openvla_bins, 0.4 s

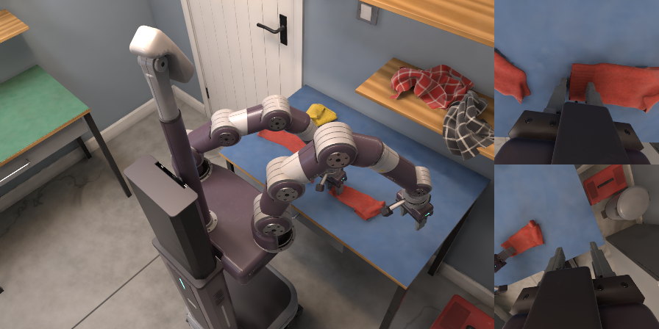R 497 162 1241, 27 53 80, 49 64 -59, 50. L 335 90 1580, 25 57 78, 69 46 -56, 38. Base. Camera 2066, -9 -64 -76

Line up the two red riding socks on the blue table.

128 128 128 128 128 128 135 132 132 125 127 128 128 55 128 128 128
